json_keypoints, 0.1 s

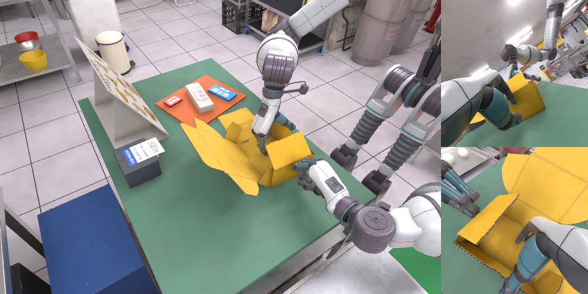R 563 -90 42, -39 16 -91, 92 7 -38, 81, tips 20 -20 150, 22 108 155, 8 55 89. L 601 70 56, 1 -71 -70, -1 70 -71, 12, tips 21 -35 153, 23 -80 154, 9 -54 93. Base. Camera 1068 398 731, -35 -60 -72, -86 52 -1
{"right": {"points": [609.5, -109.3, 150.7, 516.2, -94.0, 61.2, 609.3, -86.8, 22.4], "thumb": [20.3, -20.1, 149.5], "index": [21.5, 108.4, 155.2], "middle": [8.3, 54.6, 89.2]}, "left": {"points": [600.1, 156.2, 140.4, 601.4, 81.5, 45.1, 601.6, 59.4, 67.7], "thumb": [21.5, -35.3, 152.9], "index": [23.1, -80.4, 154.3], "middle": [8.5, -54.3, 92.8]}, "base": [0.0, 0.0, 0.000]}

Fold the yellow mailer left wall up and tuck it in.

{"right": {"points": [608.2, -108.4, 127.7, 517.8, -93.0, 39.1, 595.6, -87.2, 2.6], "thumb": [21.9, -7.7, 153.9], "index": [21.9, 111.0, 155.4], "middle": [8.3, 54.5, 89.1]}, "left": {"points": [604.5, 163.6, 139.1, 603.3, 87.8, 43.4, 603.0, 58.4, 77.1], "thumb": [21.5, -29.3, 152.9], "index": [21.1, -95.4, 154.3]}, "base": [0.2, -0.1, 0.000]}
